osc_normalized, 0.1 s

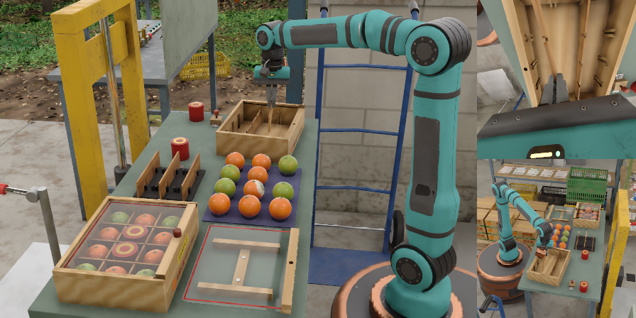R 568 -324 937, 0 0 -100, 99 16 0, 3. Base. Camera 225 1265 1570, 25 -85 -46, -96 -27 -2

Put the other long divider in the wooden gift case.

[-0.001, -0.001, -0.051, 0.001, 0.000, -0.007, 1.00, 0.000, 0.000, 0.000]
